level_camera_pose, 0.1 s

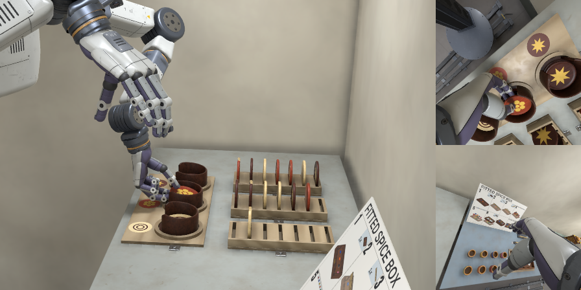R -123 295 937, 0 100 0, 90 0 -44, 96, tips 15 -12 123, 21 106 124, 4 106 125, -13 107 122, -28 104 102. L -102 659 1514, 84 55 -4, 54 -84 -4, 12, tips 14 -33 124, 24 -60 126, 6 -61 125, -10 -42 56, -22 -42 51. Base. Camera 1511, 1 33 94, 100 -2 0
R469574484500600500590500456096t500500500i500500500m500500500r500500500l500500500 L474665628584555496554416496012t500500500i500500500m500500500r500500500l500500500 B500500500

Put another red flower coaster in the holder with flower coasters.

L471664629583555496555417496013i500499500m499500500
